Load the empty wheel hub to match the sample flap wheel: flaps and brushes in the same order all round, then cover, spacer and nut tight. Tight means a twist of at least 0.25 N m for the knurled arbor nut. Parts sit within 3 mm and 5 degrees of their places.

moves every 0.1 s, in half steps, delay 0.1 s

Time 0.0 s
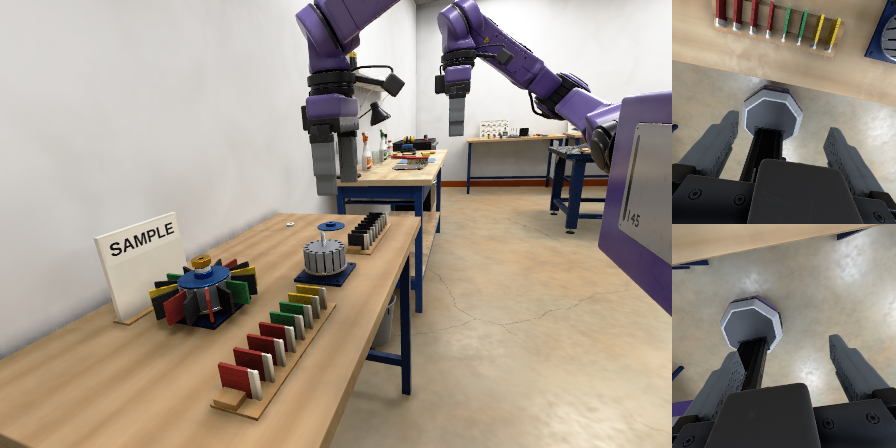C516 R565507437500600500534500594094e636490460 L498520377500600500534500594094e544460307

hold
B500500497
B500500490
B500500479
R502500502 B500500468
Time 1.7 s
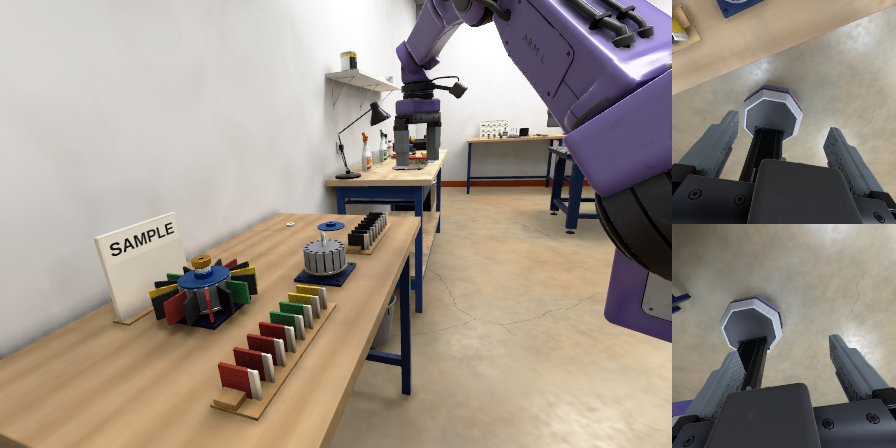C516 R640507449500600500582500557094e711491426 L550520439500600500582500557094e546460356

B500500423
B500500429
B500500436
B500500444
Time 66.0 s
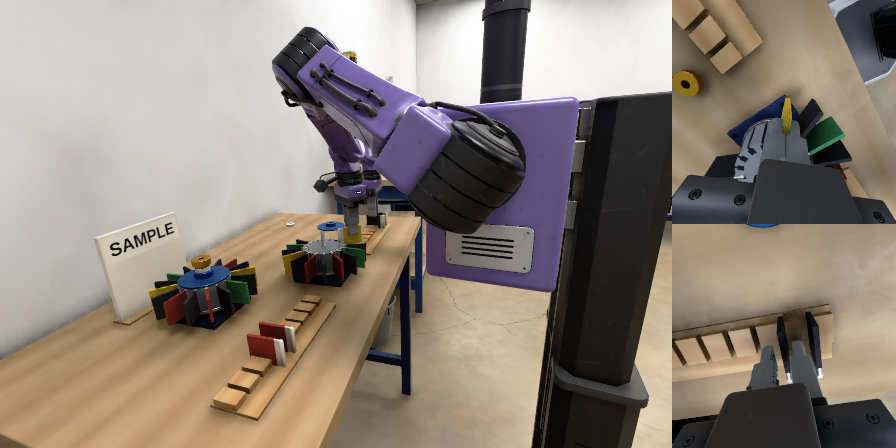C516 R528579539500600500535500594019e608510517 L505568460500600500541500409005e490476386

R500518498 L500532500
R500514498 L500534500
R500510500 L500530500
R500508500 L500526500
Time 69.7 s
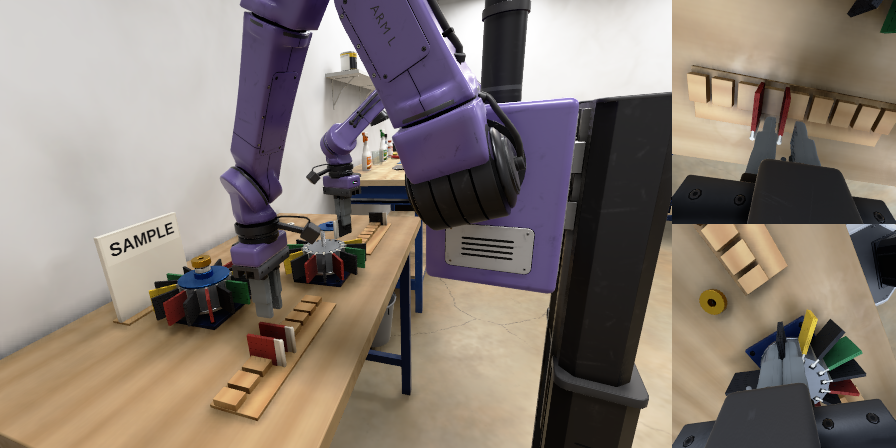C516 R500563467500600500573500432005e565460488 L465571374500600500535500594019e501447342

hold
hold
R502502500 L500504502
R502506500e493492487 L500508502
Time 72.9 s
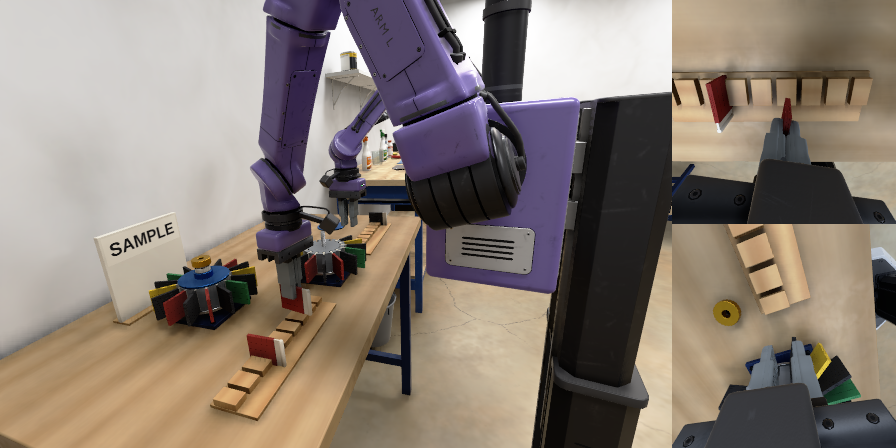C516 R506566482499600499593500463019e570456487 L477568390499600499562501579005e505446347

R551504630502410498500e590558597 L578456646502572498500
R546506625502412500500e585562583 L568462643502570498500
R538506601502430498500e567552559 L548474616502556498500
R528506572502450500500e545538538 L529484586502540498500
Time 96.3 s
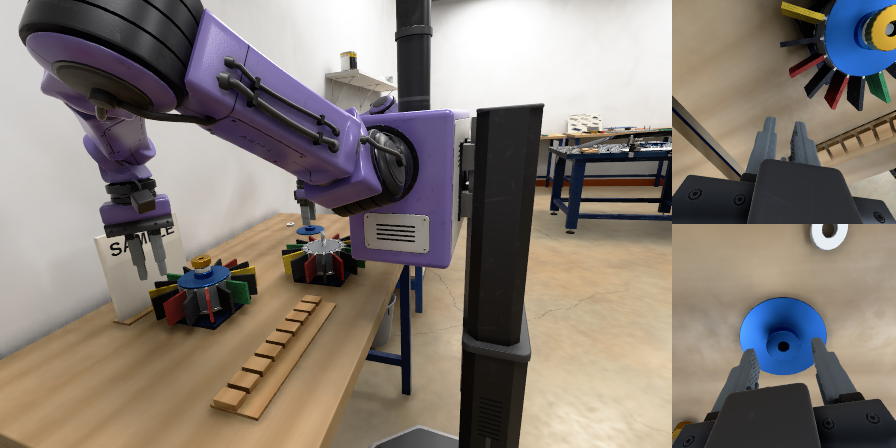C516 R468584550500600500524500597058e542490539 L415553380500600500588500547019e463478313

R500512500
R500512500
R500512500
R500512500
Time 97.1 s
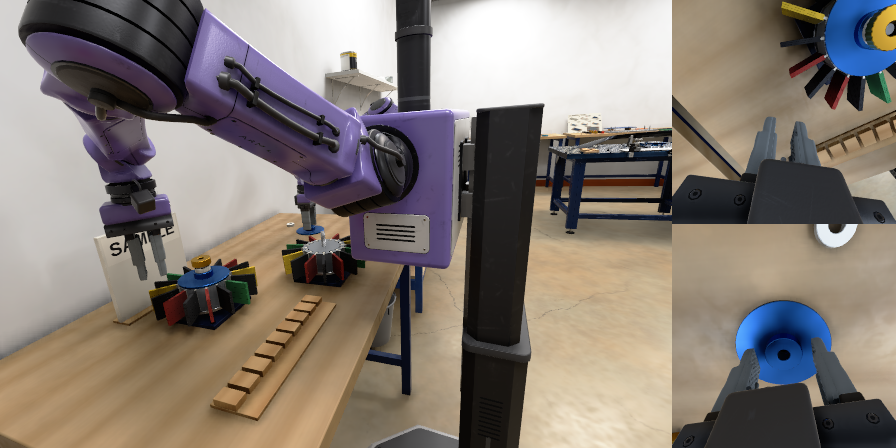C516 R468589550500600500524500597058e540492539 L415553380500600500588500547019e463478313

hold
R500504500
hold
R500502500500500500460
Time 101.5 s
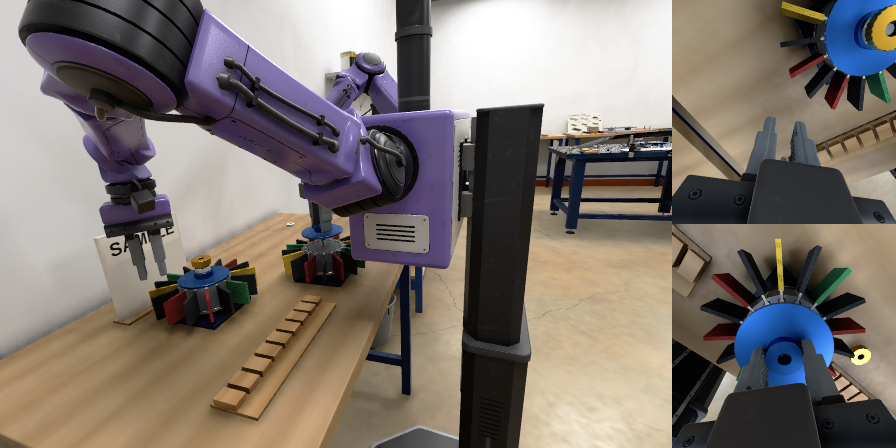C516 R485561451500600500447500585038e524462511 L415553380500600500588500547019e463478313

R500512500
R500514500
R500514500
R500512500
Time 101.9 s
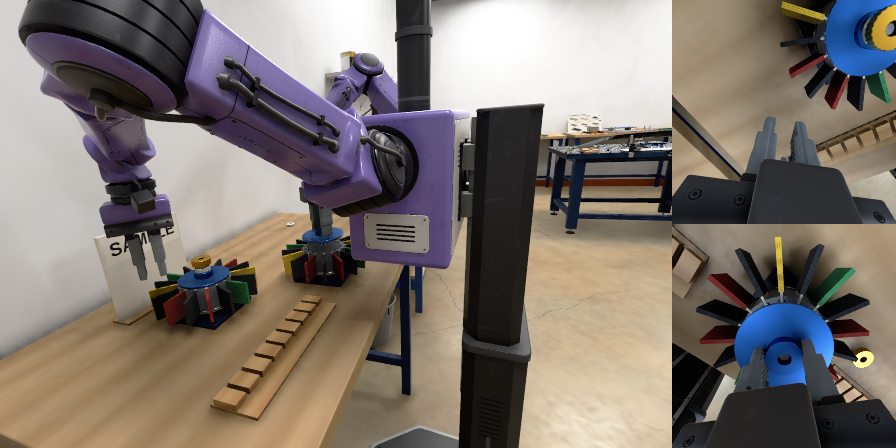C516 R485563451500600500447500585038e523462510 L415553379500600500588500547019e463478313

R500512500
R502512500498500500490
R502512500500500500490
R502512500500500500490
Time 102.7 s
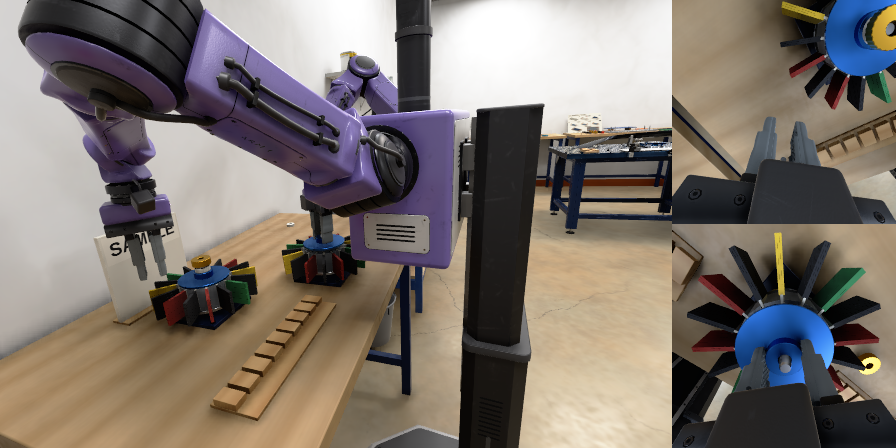C516 R485568451500600500447500585037e520464510 L415553379500600500588500547019e463478313

R500510500
R500506500500500500515
hold
R500502500500500500500
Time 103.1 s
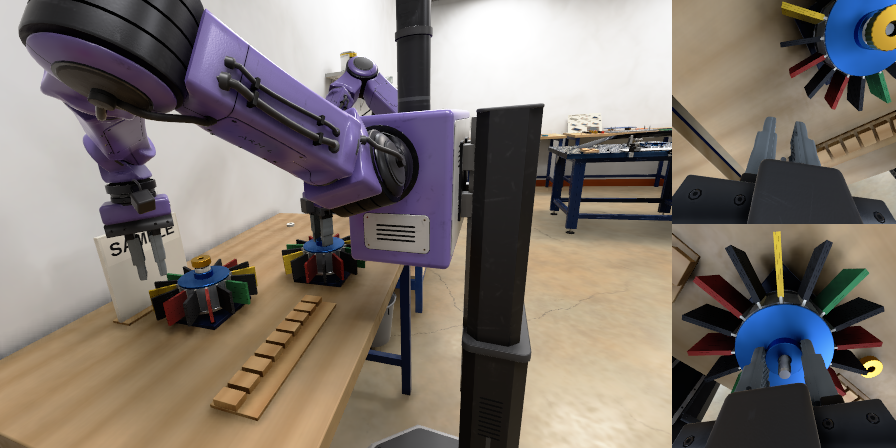C516 R485570451500600500447500585037e519464509 L415553380500600500588500547019e463478313

hold
hold
R502500500
hold
hold
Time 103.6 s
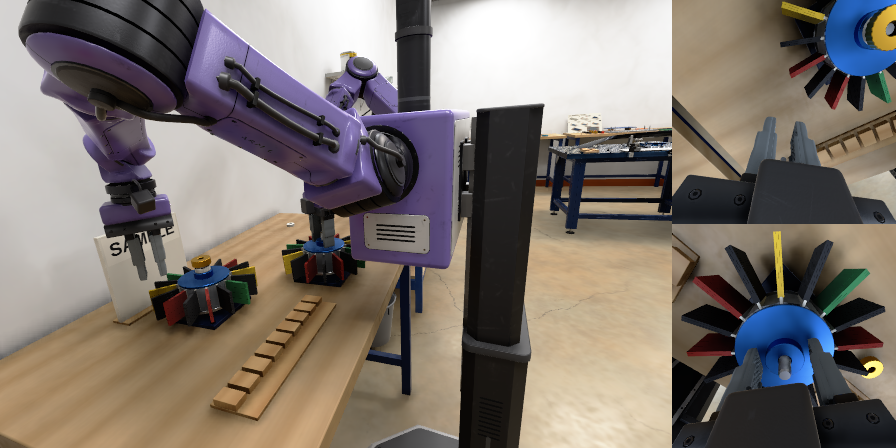C516 R485570451500600500447500585052e519465509 L415553379500600500588500547019e463478313

hold
R500478500
R500456502
R499438508500498500500
R496438520500496500500
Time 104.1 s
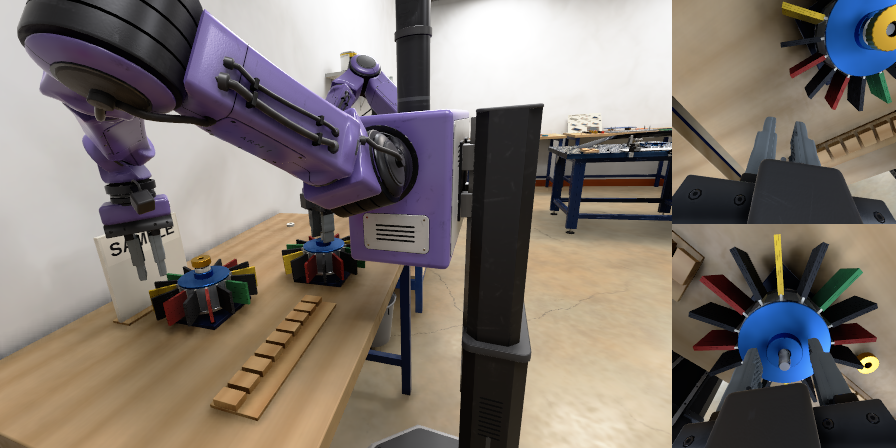C516 R485565451500600500447500585052e521463510 L415553379500600500588500547019e463478313

R482448552500488500500e548512550
R469464587500482500500e550532570
R458488624500474498500
R454508644500470500500
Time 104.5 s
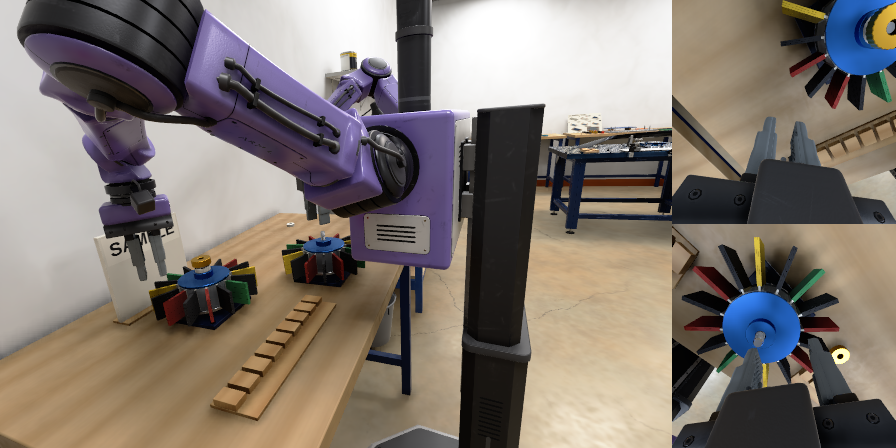C516 R481556464500600499439500579052e532467521 L415553379500600500588500547019e463478313

R453526654502466500500
R451536657502466500500e537572563
R449542659502466500500e529574554
R449548659502468500500e522572544
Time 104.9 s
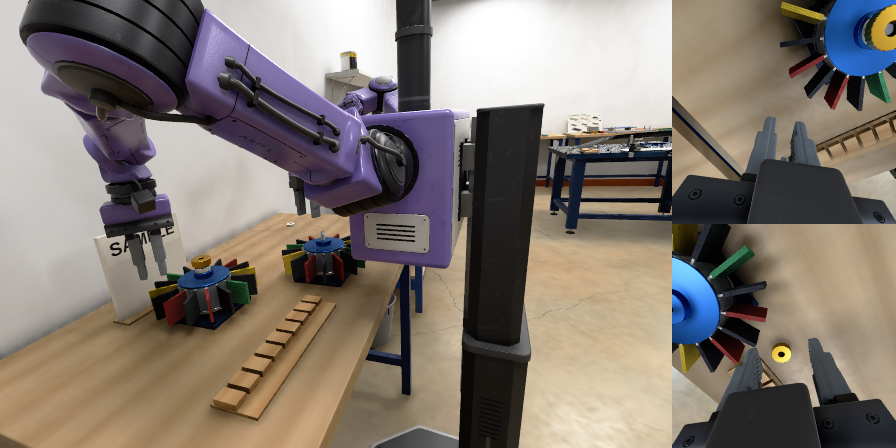C516 R472561491500600499424501565052e540479533 L415553379500600500588500547019e463478313

R449552661502466502500e513564533
R449554659504466502500e502560526
R449552659502466502500e490556519
R449552659502466500500e479552512
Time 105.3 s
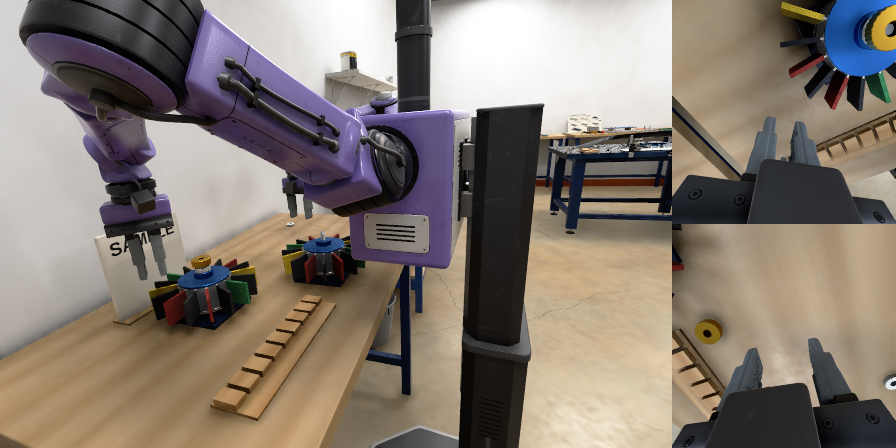C516 R463570519500600499412501548052e541490539 L415553380499600500588500547019e463478313

R449552659502466500500e468554507
R449554659502466502500e456552500
R449550657502468502500e445554493
R450548653504468502500
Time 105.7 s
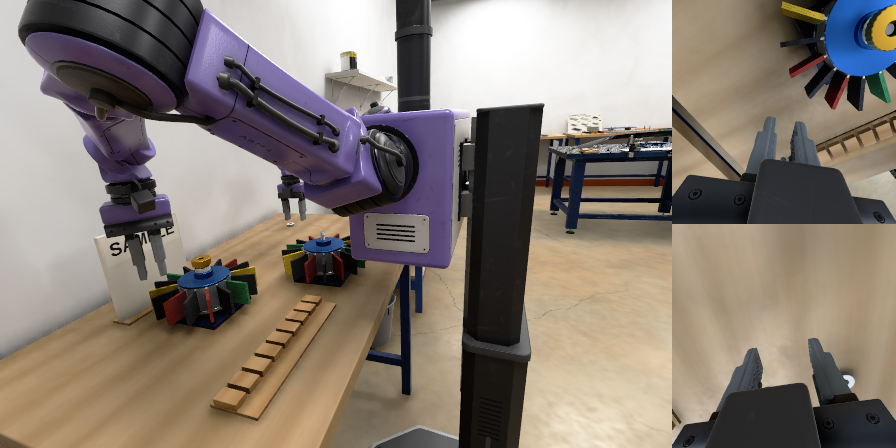C516 R454579547501600498404501529052e534499539 L415553380500600500588500547019e463478313

R455542634504472502500
R463536613504476502500
R472526579502482504500
R484518547
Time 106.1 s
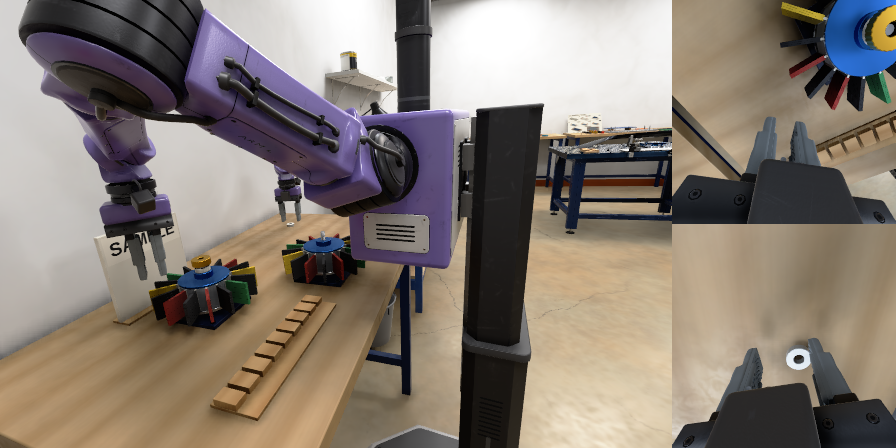C516 R448586568501600499401501514052e521510534 L415553380500600500588500547019e463478313

R490510523502494502500
R495504508
hold
hold
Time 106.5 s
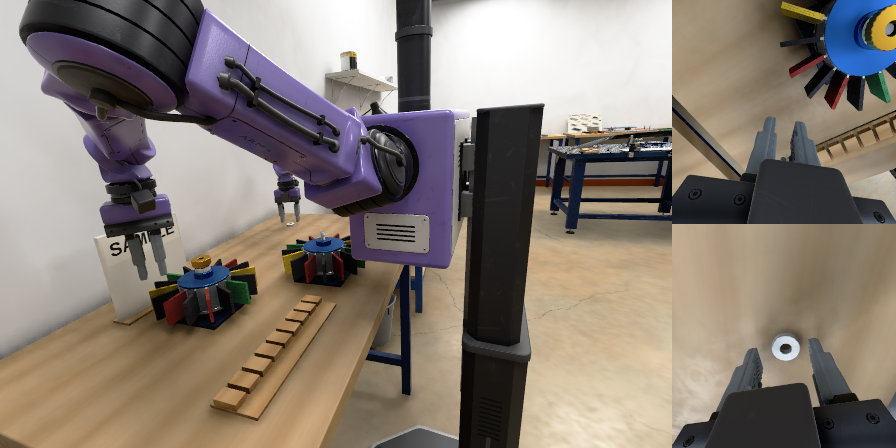C516 R447587571500600499401501511052e518512533 L415553380500600500588500547019e463478313

hold
R500502500
R500506500
R500508500
R498510500
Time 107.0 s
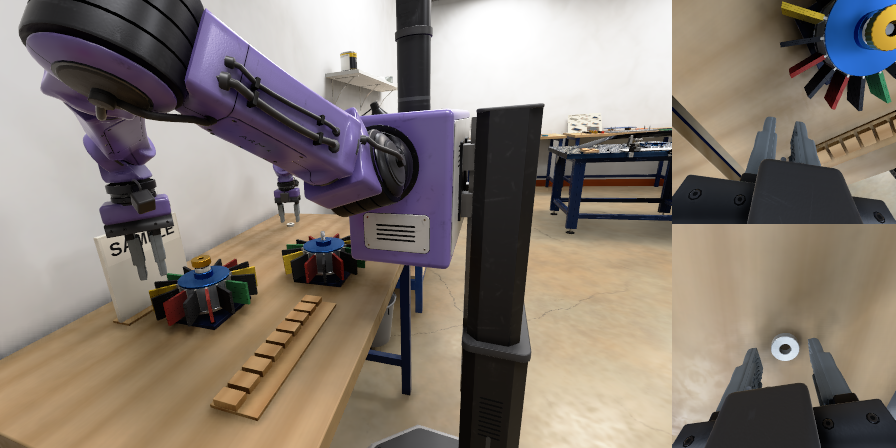C516 R447588571500600500401500511052e518512533 L415553380500600500588500547019e463478313

R498510500
R498510498
R500510498
R500512498
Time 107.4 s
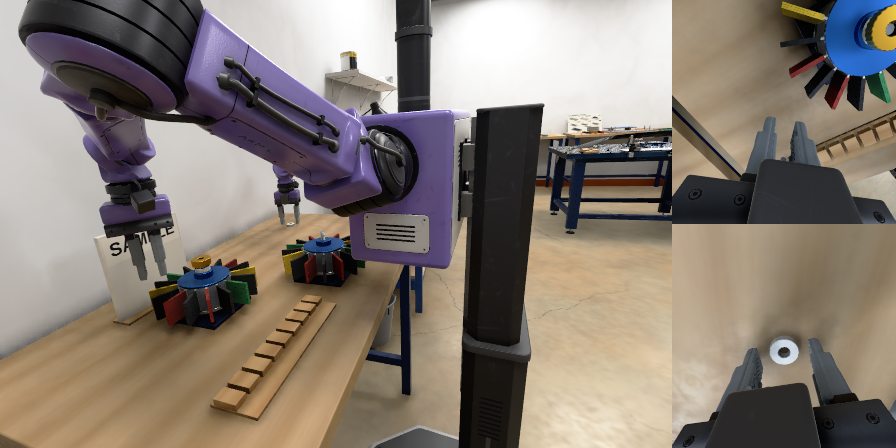C516 R446589571500600500401500511052e517513532 L415553380500600500588500547019e463478313

R500510500
R500508500
hold
hold
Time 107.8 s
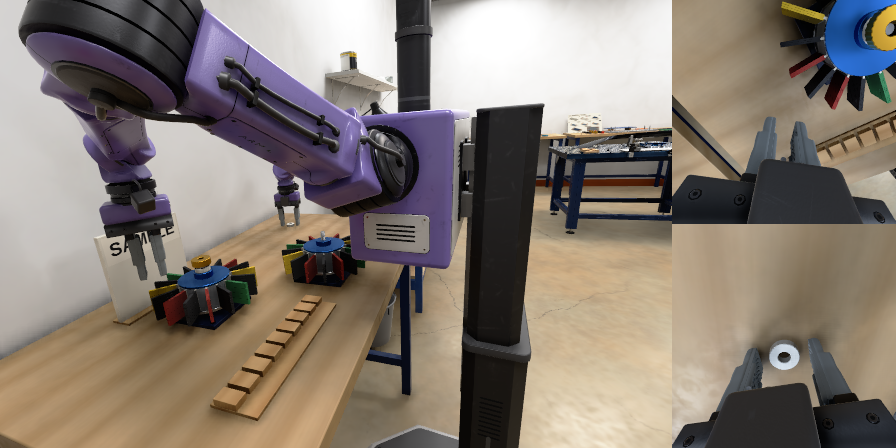C516 R446591571500600500401500511052e517514532 L415553380500600500588500547019e463478313

hold
R500500500500500500460
R500500500500500500460
R500500500500500500460
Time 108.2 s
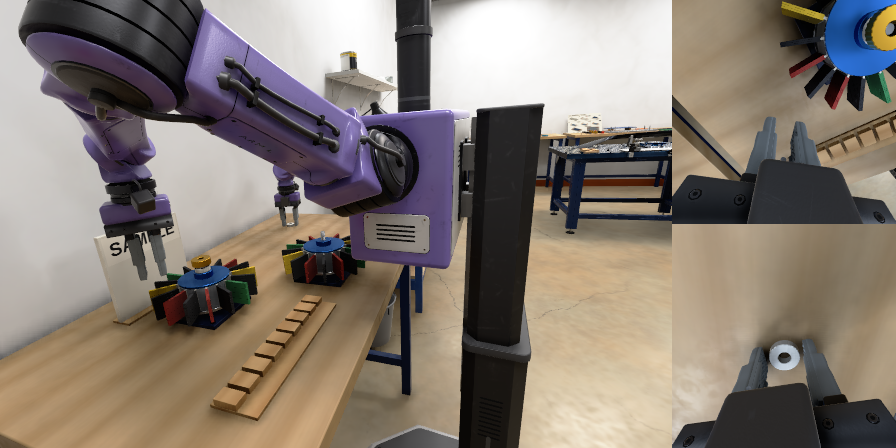C516 R446591571500600500401500511029e517514532 L415553380500600500588500547019e463478313

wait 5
R500488500
R502476496
R506464481500496502500
R514462457500490500500
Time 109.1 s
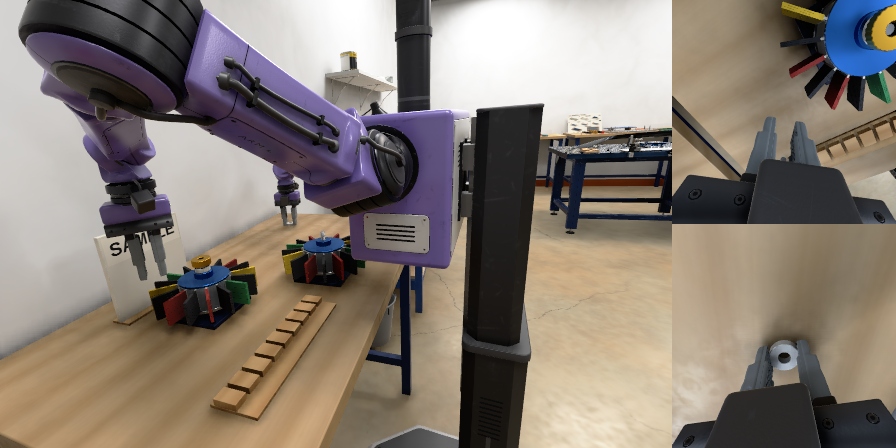C516 R446589571500600500401500511029e519511533 L415553380500600500588500547019e463478313

R526458422500484500500e567450533
R537456391500476498500e577450532
R545454366500472500500e581454529
R550452355498468498500
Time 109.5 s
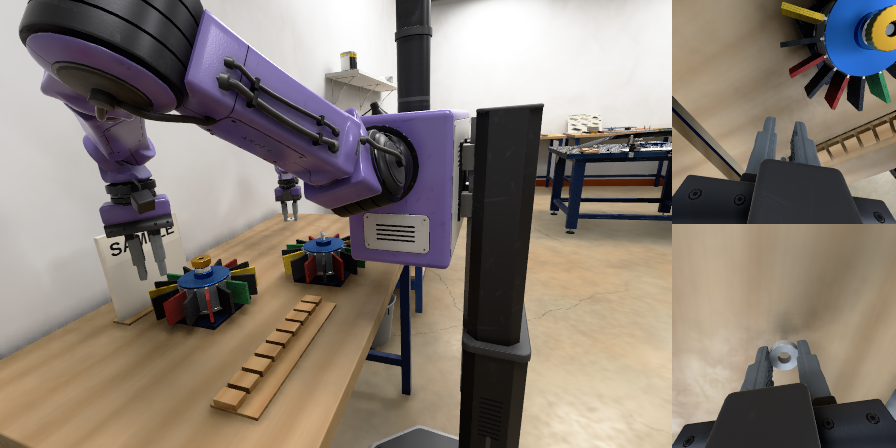C516 R451582556499600501400499501029e532502539 L415553380500600500588500547019e463478313

R550454349498468498500
R552454349498468498500
R550454349498468498500
R550454349498468498500e522472498
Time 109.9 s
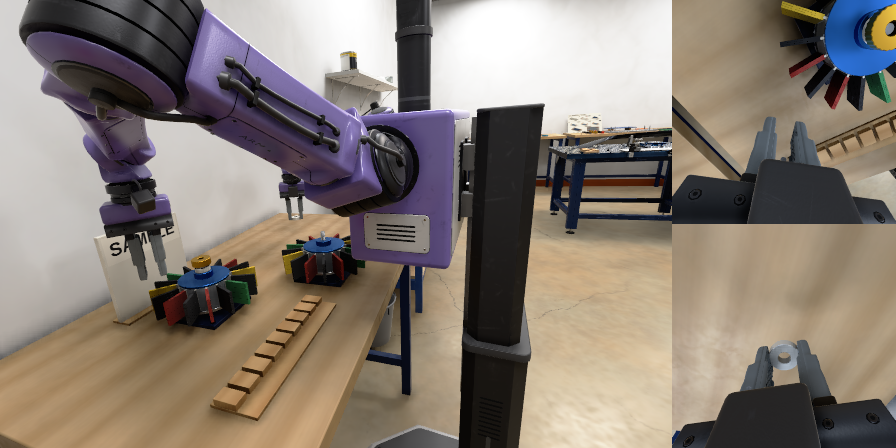C516 R459573530499600501402499481029e541496540 L415553380500600500588500547019e463478313

R550454349498466496500e508474495
R550456349500466498500e497470490
R550456349500466498500e485464485
R552458349500468498500e474460478
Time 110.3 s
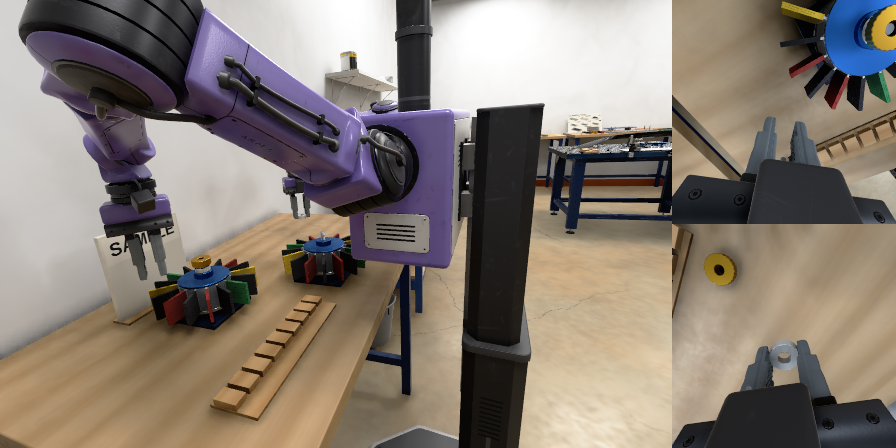C516 R468565504499600501408499462029e542490539 L415553380500600500588500547019e463478313

R550460349498468498500e464458473
R550464349498468498500e453454464
R548472352498468498500e442454457
R548480356498468498500e434456449
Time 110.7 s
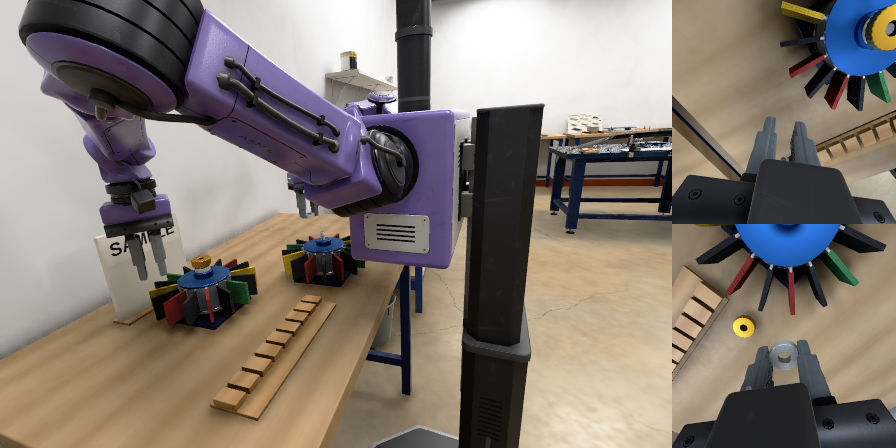C516 R477558477499600501417500445029e534482533 L415553380500600500588500547019e463478313

R543494370498472498500e431468447
R537508391498476498500
R526518424498484500500
R514520453498490500500
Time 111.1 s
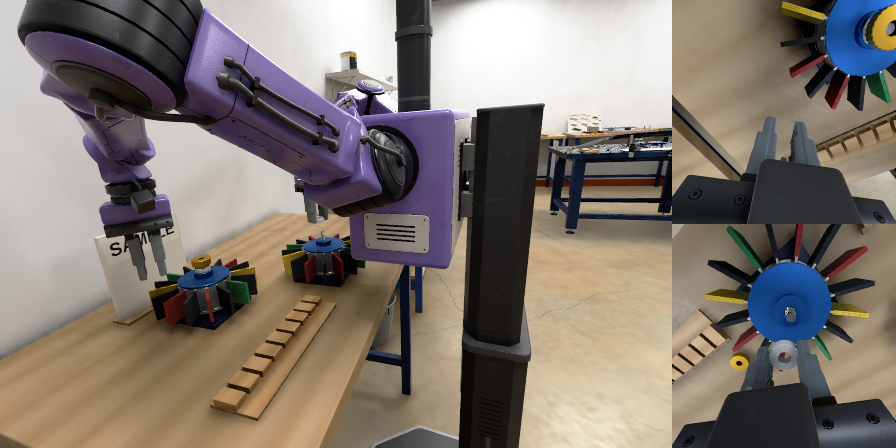C516 R484558455500600501427501432029e523477524 L415553379500600500588500547019e463478313

R506516477
R503508492
hold
hold
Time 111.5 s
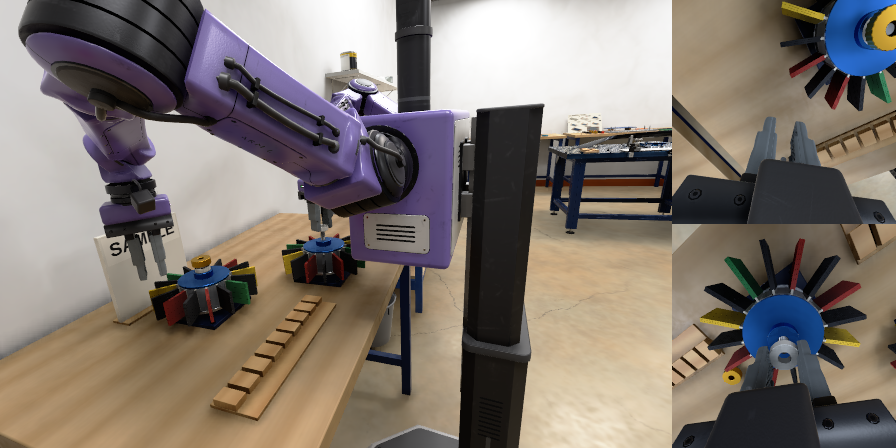C516 R485560451500600500429500429029e520477522 L415553380500600500588500547019e463478313

hold
R500502500
R500506500
R502510502
R502512500
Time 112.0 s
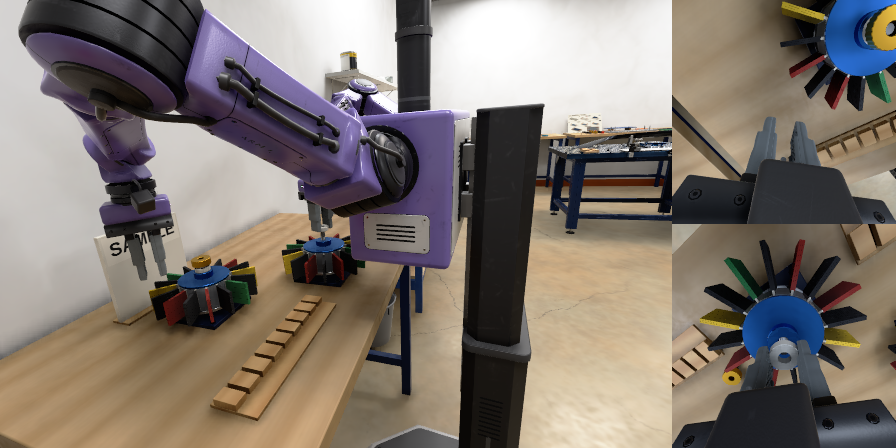C516 R485561451500600500429500429029e520478522 L415553379500600500588500547019e463478313

R500512500
R500512500
R500512500
R500512500
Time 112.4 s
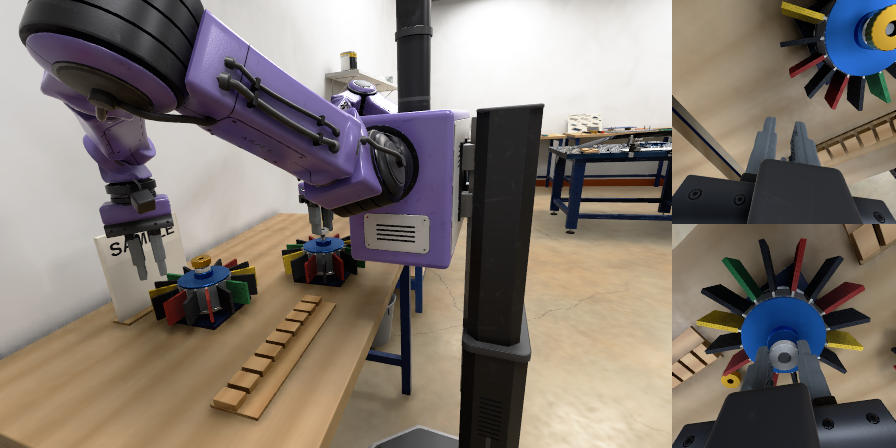C516 R486563451500600500429500429029e519478522 L415553379500600500588500547019e463478313

R500512500
R500512500
R500512500
R500512500
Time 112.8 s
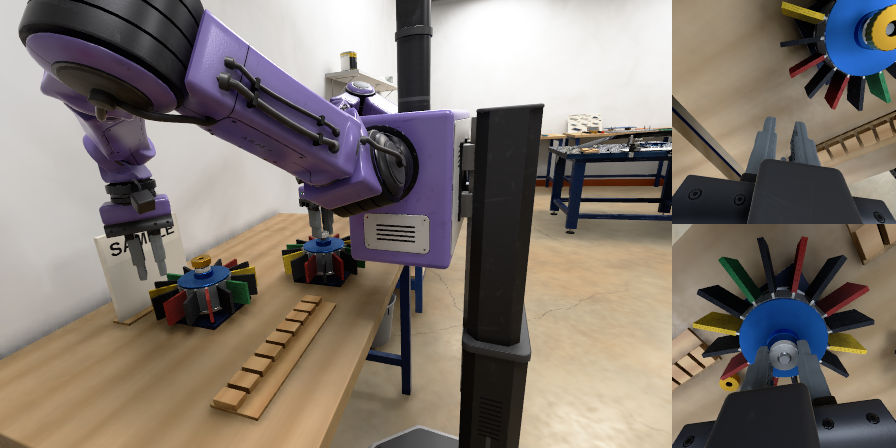C516 R486565451500600500429500429029e518479522 L415553379500600500588500547019e463478313

R500510500
R500508500
R502504500500500500515
hold
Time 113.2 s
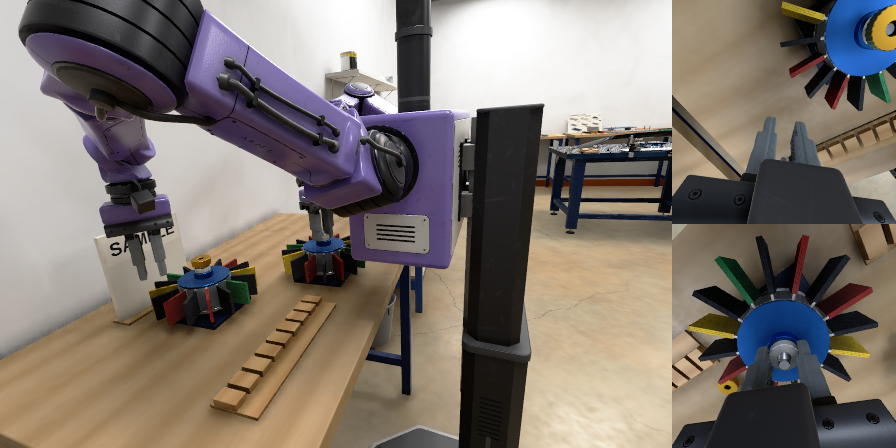C516 R486567451500600500429500429031e517480522 L415553379500600500588500547019e463478313

hold
hold
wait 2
R500480502
R500462504500498500500e517492509
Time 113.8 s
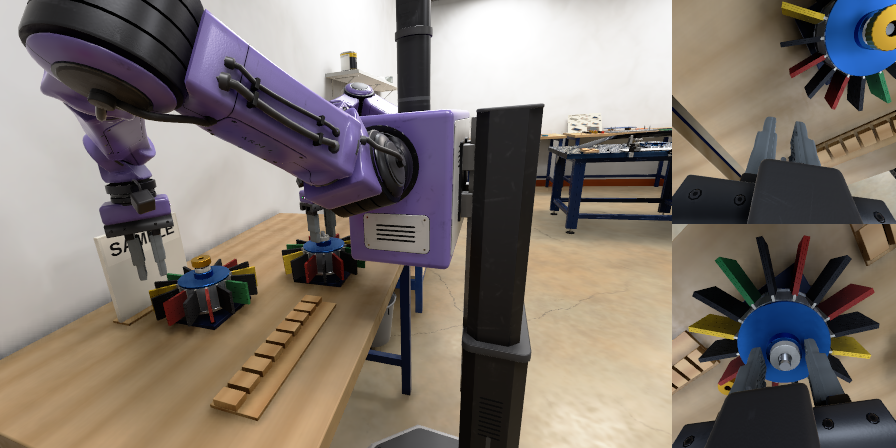C516 R486566451500600500429500429044e518479522 L415553379500600500588500547019e463478313

R501448518500486500500
R503452538500472500514
R506466572500448500500
R510486601500426500500
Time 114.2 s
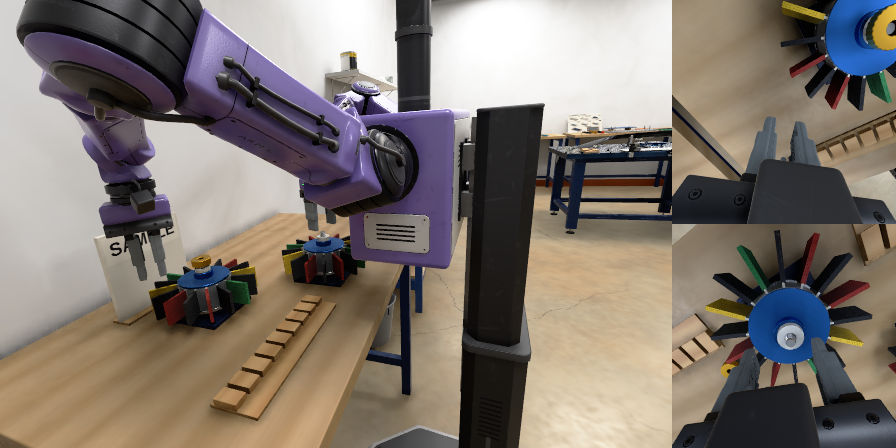C516 R486558457499600500441500420058e526480528 L415553379500600500588500547019e463478313

R514514623500410500500
R515536631502404500500e606594571
R515554629502406498500e601600556
R512566619502412500500
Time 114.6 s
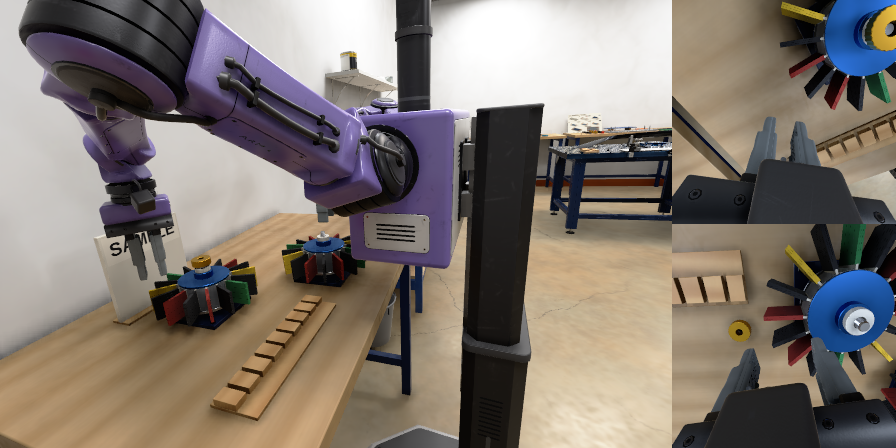C516 R488562479500600499493499400058e544495541 L415553380500600500588500547019e463478313

R510578596502428500500
R508586572502446500500
R505584542502468500500
R502576522
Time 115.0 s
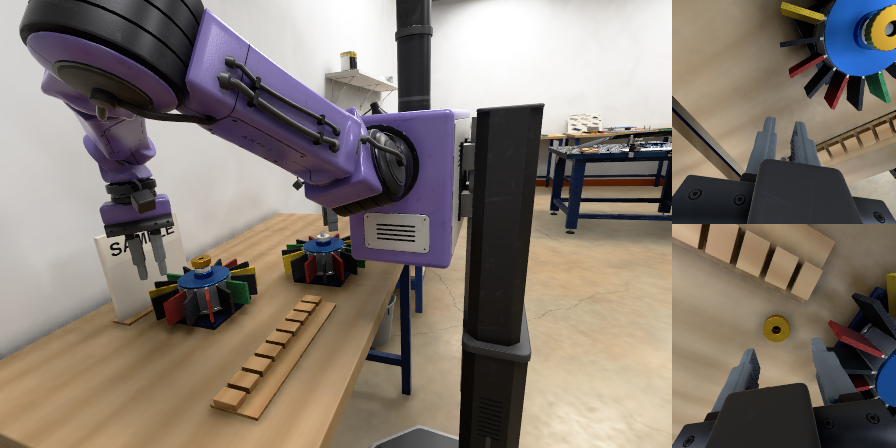C516 R490576493500600499529499404058e555506544 L415553380500600500588500547019e463478313

R500558506
R500542502
R500522500
hold
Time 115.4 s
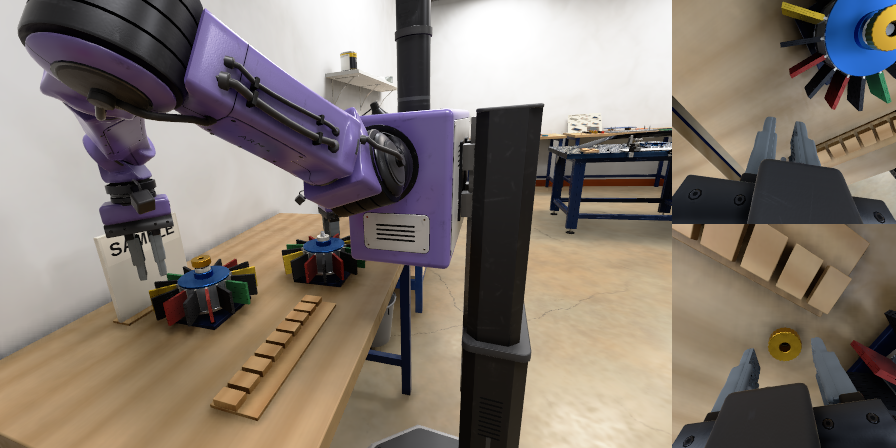C516 R490585494500600500531500405058e554509544 L415553380500600500588500547019e463478313

hold
hold
R500502498
R500506500
R500510500
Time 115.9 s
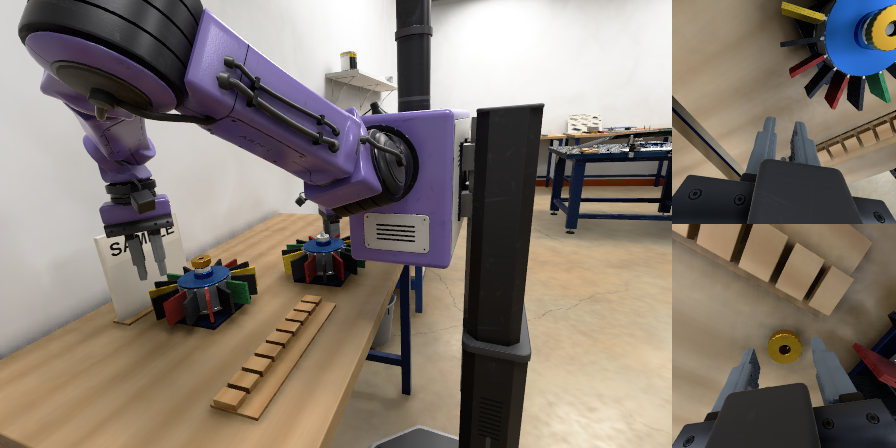C516 R490585494500600500531500405058e554509544 L415553379500600500588500547019e463478313

R498512500
R498512500
R500512500
R500512500
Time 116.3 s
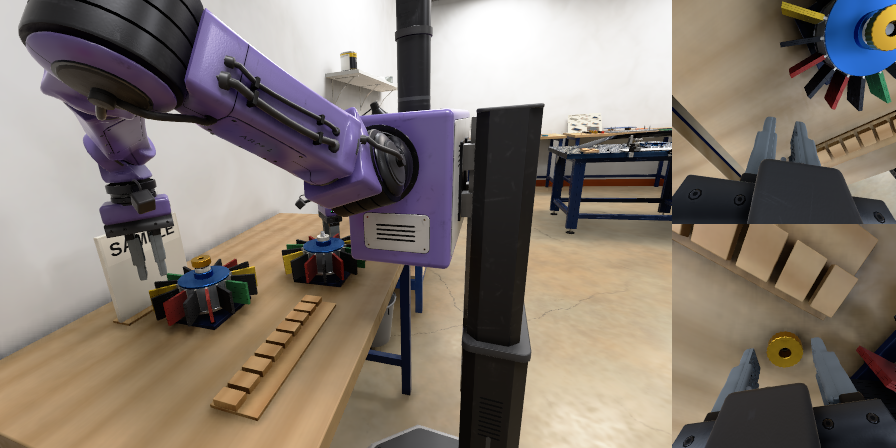C516 R490587494500600500531500405058e553510544 L415553380500600500588500547019e463478313

R500512500
R500512500
R500512500
R500512500
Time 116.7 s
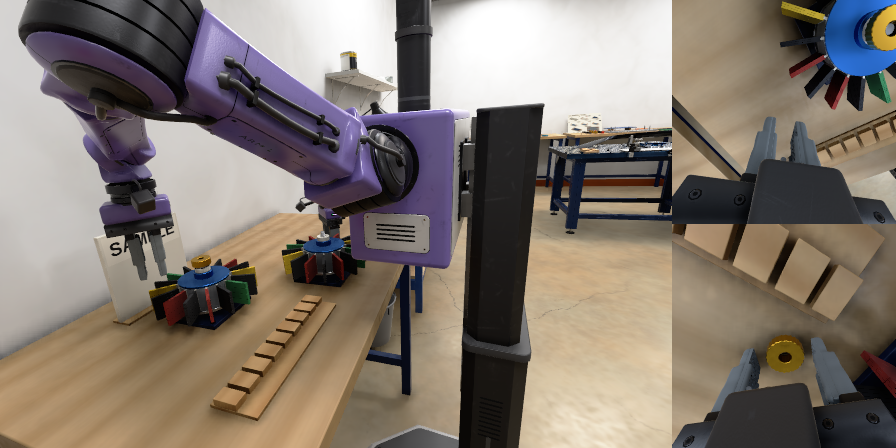C516 R490590494500600500531500405058e553511544 L415553380500600500588500547019e463478313

R500508500
hold
hold
R500500500500500500460
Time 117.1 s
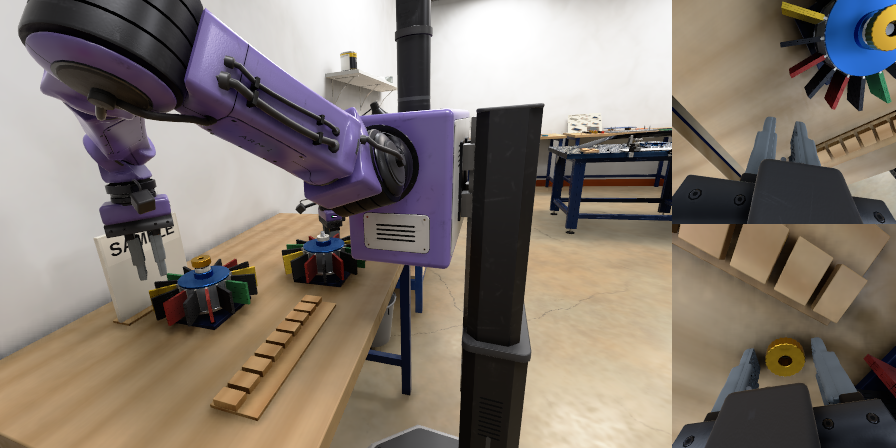C516 R490591494500600500531500405058e552511544 L415553380500600500588500547019e463478313

R500500500500500500460
R500500500500500500460
R500500500500500500490
R500500500500500500490
R500500500500500500490
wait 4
R500460500e510496499
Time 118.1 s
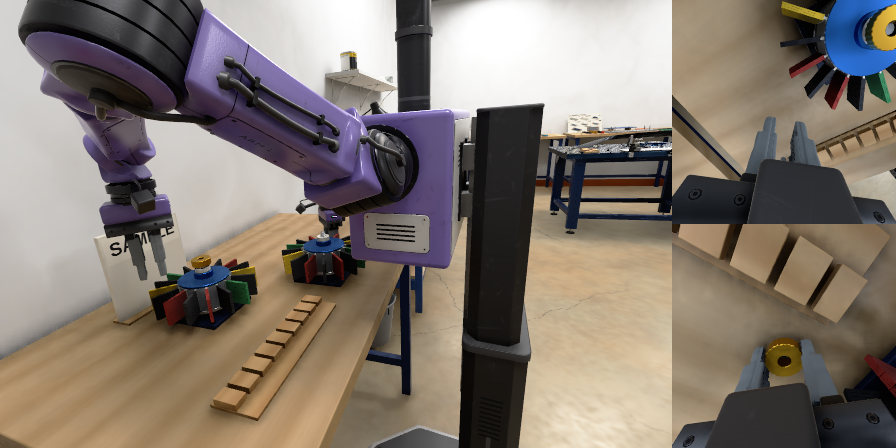C516 R490591494500600500531500405037e552511544 L415553380500600500588500547019e463478313

R500420496500496500500
R498382480500484500500
R498374454500466500500
R493380414502438500500
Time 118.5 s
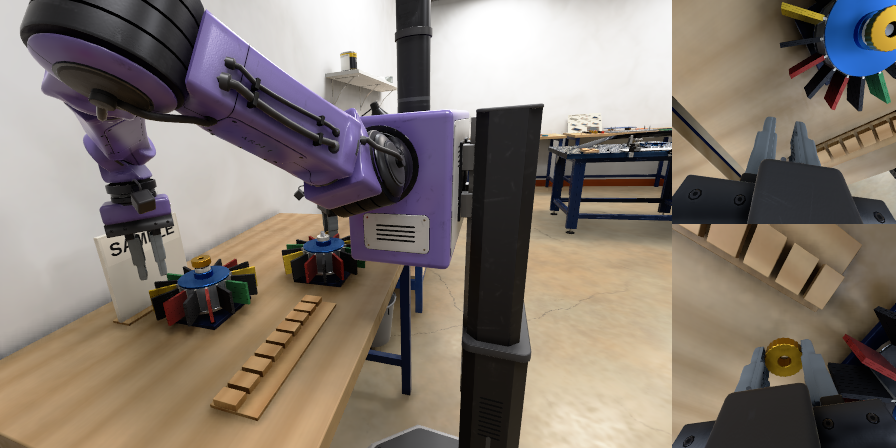C516 R489574491499600500538500408037e554506544 L415553380500600500588500547019e463478313

R488394383502414500500
R484416359500396498500e372442460
R486438351500390498500e363458449
R488466360498396498500
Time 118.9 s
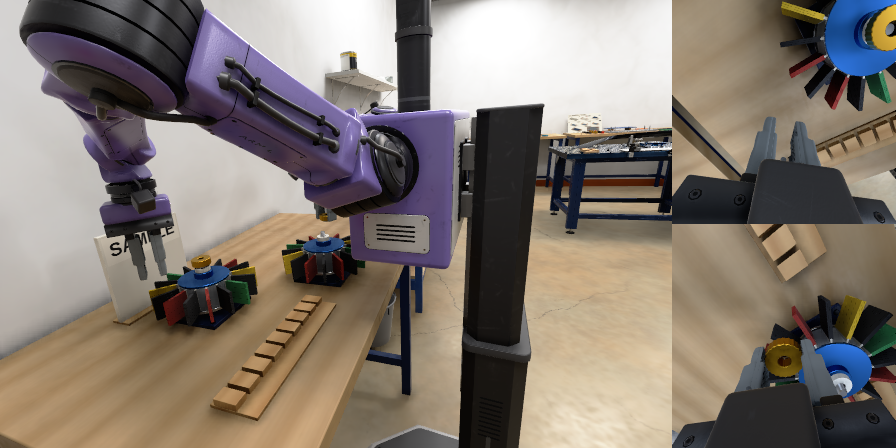C516 R487558469500600501582500443037e534495538 L415553379500600500588500547019e463478313

R492492382498412500500
R495512418498438500500
R498520448498462500500
R498516476498480500500
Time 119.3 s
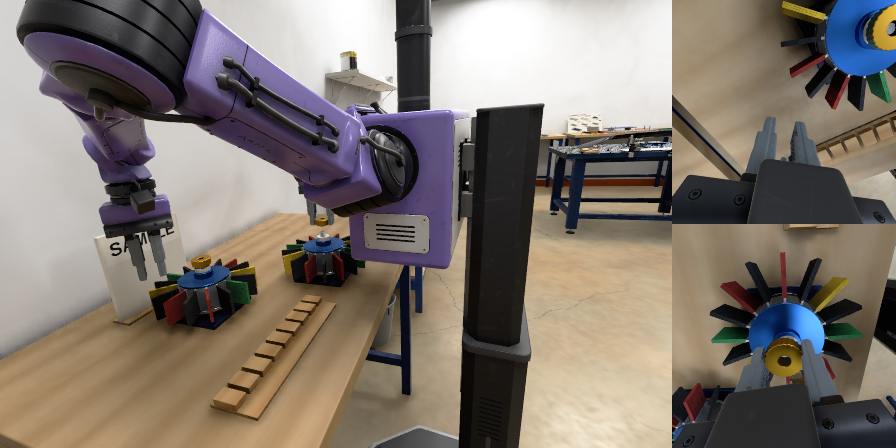C516 R486558453500600501598500481037e519494530 L415553379500600500588500547019e463478313

R499508490
hold
hold
hold
R500502500
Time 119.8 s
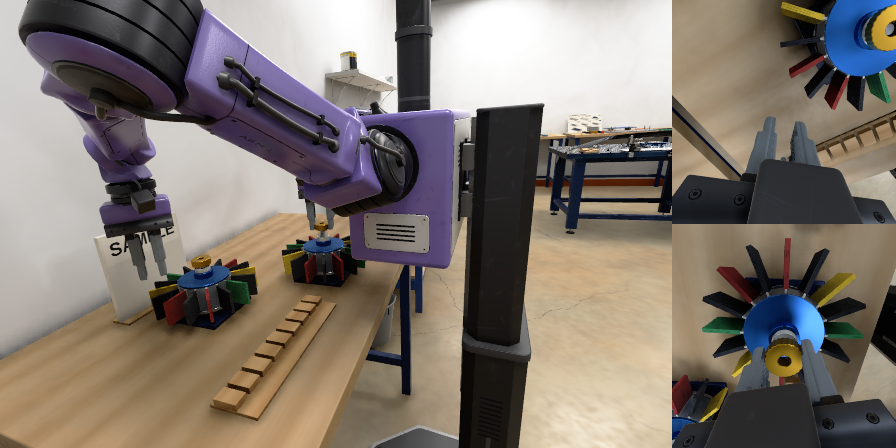C516 R486560451500600500599500487037e516496529 L415553380500600500588500547019e463478313

R500506500
R500508500
R500510500
R500508500
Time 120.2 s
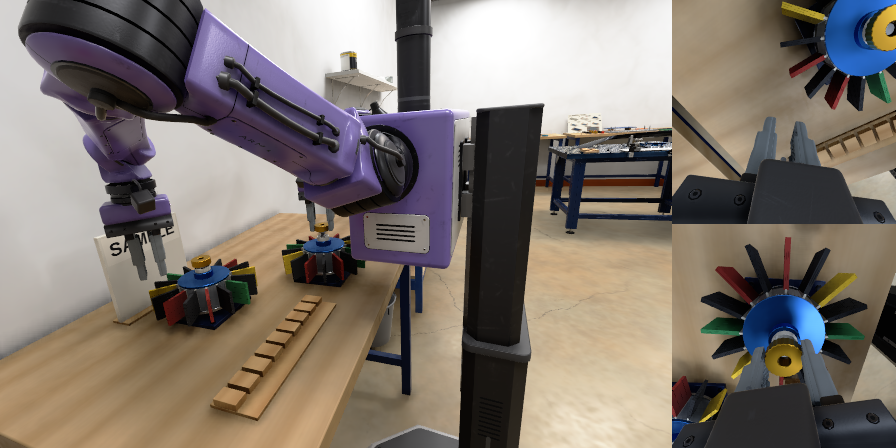C516 R485561451500600500599500487037e516496529 L415553380500600500588500547019e463478313

R502508500
hold
R500502500
hold
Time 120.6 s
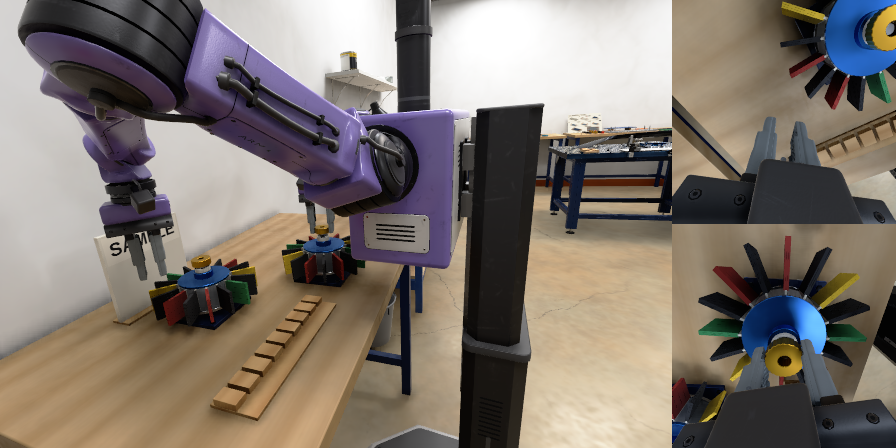C516 R486562451500600500599500487037e516497529 L415553379500600500588500547019e463478313

hold
R500502500500532500500
R500502500500566500500e504480498
R500502500500604500500
R500502500500626500500e507458489
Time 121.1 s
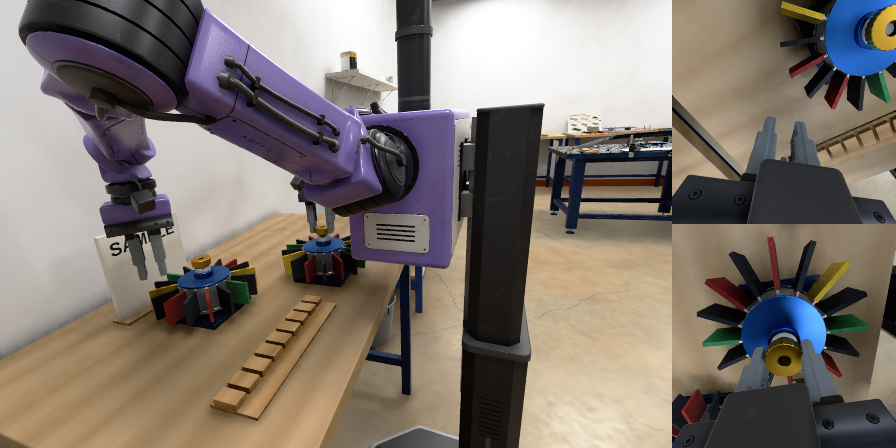C516 R485562451500600500590500456037e516494528 L415553379500600500588500547019e463478313

R500502500500638500500
R500502500500642500500
R500502500500642500500e510444481
R500502500500642500500
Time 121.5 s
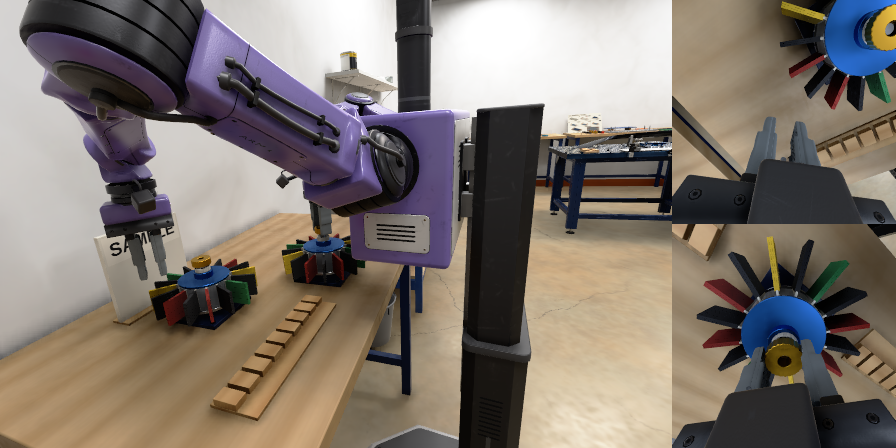C516 R485562451500600500525500403037e518484525 L415553380500600500588500547019e463478313

R500502500500642500500
R502502500500642500500e516442471
R502502500500642500500
R502502500500642500500e517444462
